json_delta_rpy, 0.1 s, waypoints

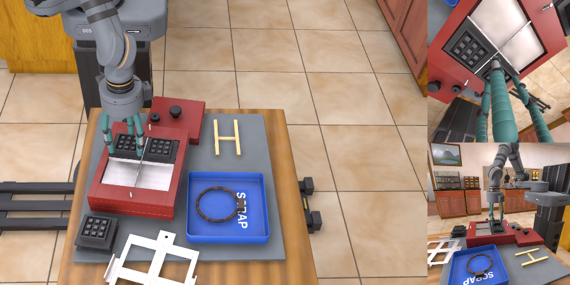R 474 103 948, 1 0 -100, 99 -15 0, 69. Base. Camera 1354 246 1895, -68 6 -73, 4 100 5

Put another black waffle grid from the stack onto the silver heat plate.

{"arm": {"rotation": {"roll": 0.2, "pitch": -0.4, "yaw": 0.0}, "grip": 0.66}, "base": {"forward": 0.0, "left": -0.6, "turn_left": 0.0}}
